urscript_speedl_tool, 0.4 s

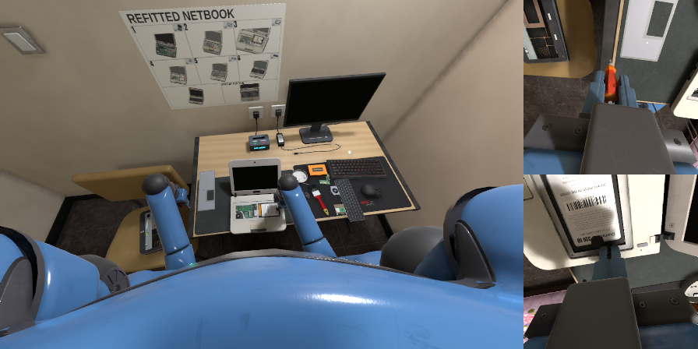R 99 821 300, 0 100 0, -7 0 100, 4. L -342 734 273, -1 100 9, 100 0 6, 20. Base. Head -5 60. Camera 1614, 0 87 50, 100 0 0

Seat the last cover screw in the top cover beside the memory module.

speedl(in_tool([-0.001, 0.000, -0.001, 0.00, 0.00, 0.00]), a=5) # right
rq_move(238) # right
speedl(in_tool([0.000, 0.000, 0.000, 0.00, 0.00, 0.00]), a=5) # left
rq_move(255) # left
set_base([0.000, 0.000, 0.000])
set_head([0.00, 0.00])
